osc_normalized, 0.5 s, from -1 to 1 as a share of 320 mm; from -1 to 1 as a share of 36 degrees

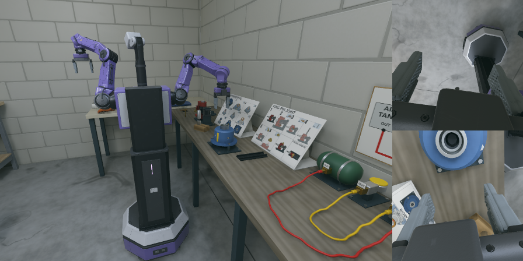R -116 -484 267, -2 0 -100, 3 100 0, 70. L 416 395 484, 0 0 -100, 0 -100 0, 94. Base. Camera -1277 40 556, 90 -27 -34, -29 -96 -1

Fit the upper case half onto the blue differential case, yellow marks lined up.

done
